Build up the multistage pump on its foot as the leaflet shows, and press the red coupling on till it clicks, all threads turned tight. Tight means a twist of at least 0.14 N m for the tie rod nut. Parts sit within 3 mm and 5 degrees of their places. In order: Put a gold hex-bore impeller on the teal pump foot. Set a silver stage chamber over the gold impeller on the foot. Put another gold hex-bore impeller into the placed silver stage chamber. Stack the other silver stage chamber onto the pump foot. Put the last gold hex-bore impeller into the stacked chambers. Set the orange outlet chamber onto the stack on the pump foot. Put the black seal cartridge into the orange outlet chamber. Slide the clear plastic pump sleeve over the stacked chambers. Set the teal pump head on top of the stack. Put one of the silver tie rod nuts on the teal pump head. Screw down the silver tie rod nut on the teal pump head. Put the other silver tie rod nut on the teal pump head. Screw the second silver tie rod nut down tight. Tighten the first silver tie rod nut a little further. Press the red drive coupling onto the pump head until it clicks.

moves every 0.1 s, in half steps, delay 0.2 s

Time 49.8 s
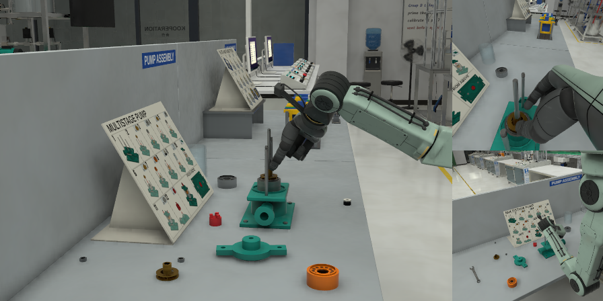C512 R532577592449585515529501596014t520533649i521579650m508552590r487548579e633562534

R537434534498492499500t500489500i500511500
R502452570498490499500t500489500i500511500
R474470595499488497500t500492500i500508500
R459484602501488498500
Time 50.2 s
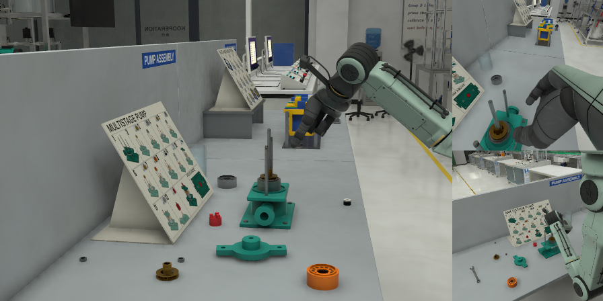C512 R544562593449585513524500597033t519520649i520593650m507552590r487548579e637563534

R452490603502490501500
R452494600502492501500
R451496597501492498500
R449498596501492498500
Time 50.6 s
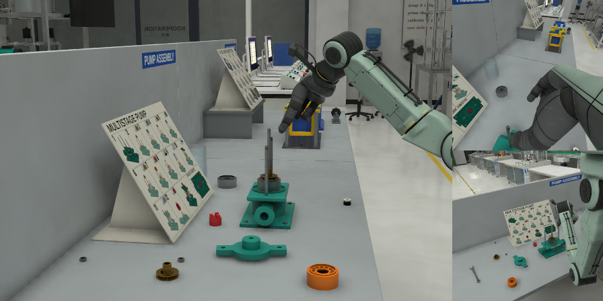C512 R536557614448585507515501599045t519512649i520600650m507552590r487548579e624561543

R447500599502492501500
R449502600502492501500
R451508597502492501500
R452518595502490501500
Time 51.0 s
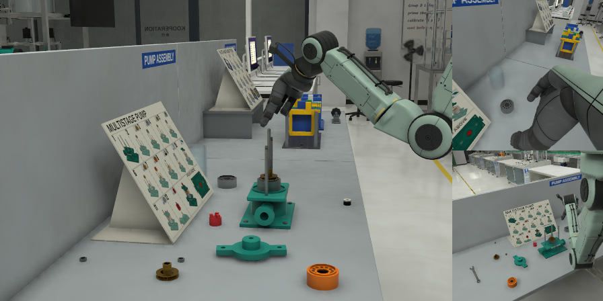C512 R525557636449586503508501600045t519512649i520600650m507552590r487548579e612555557

R454534589503490499500
R456554581503492499500
R466574566502492501500
R478590545502492501500
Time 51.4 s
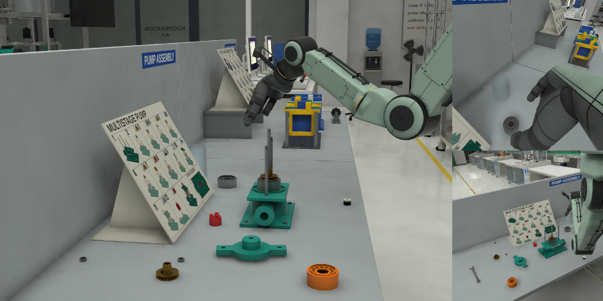C512 R514561657450586499500501600045t519512649i520600650m507552590r487548579e603547571

R488600526502494501500
R493602510502496501500
R497588501502496501500
R499568497
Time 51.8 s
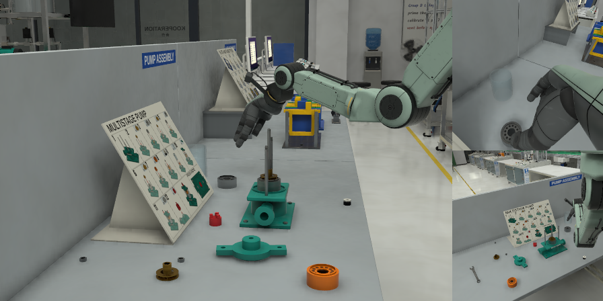C512 R509580668450587496494501600045t519512649i520600650m507552590r487548579e601542577

R499544497502500501500
hold
hold
R500500500
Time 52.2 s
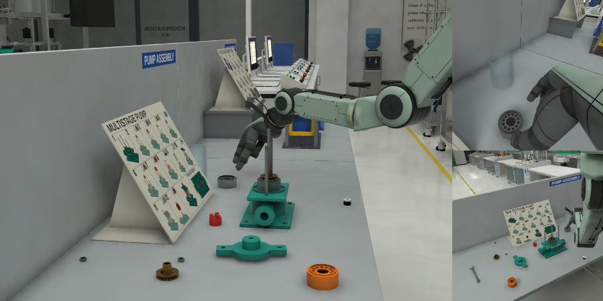C512 R508596668450586495491501600045t519512649i520600650m507552590r487548579e601543577

hold
R500500500
R491506499
R476520496
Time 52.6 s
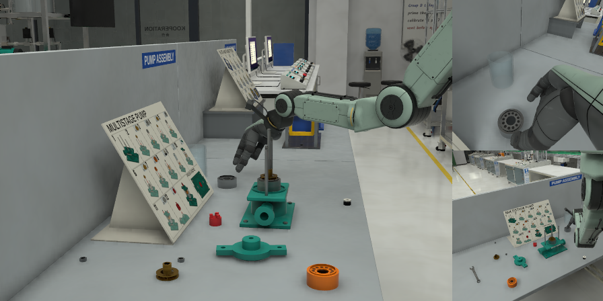C512 R508596668450586495492500600045t519512649i520600650m507552590r487548579e601543577

R467528495501500498500
R470530495
R479526499
R488526500
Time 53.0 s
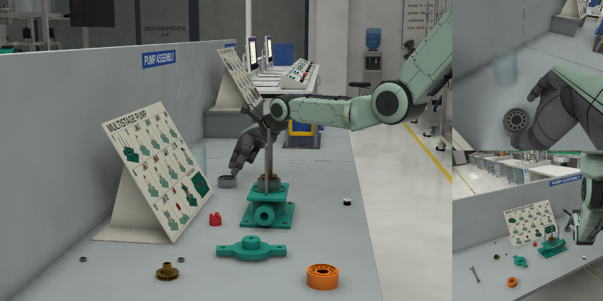C512 R504599667450587496492500600045t519512649i520600650m507552590r487548579e598540579

R493522500
R498524499
R501518498
hold
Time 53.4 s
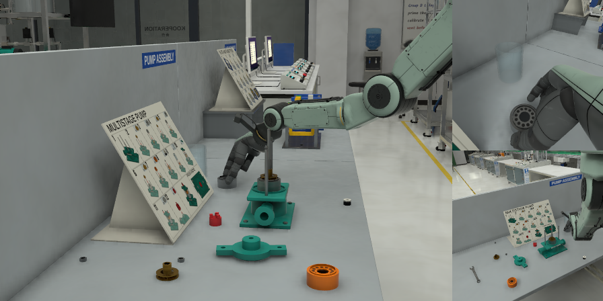C512 R501605667450587496492500600045t519512649i520600650m507552590r487548579e594536581

hold
Rt500504500i500498500
Rt500507500i500495500
hold
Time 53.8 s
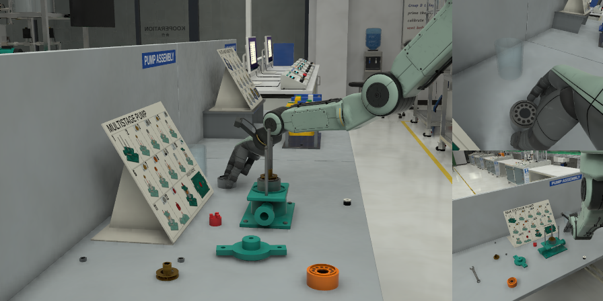C512 R501608667450587496492500600045t519512649i520600650m507552590r487548579e594536581

Rt500505500i500495500
Rt500499500i500495500
Ri500495500
Rt500499500i500499500
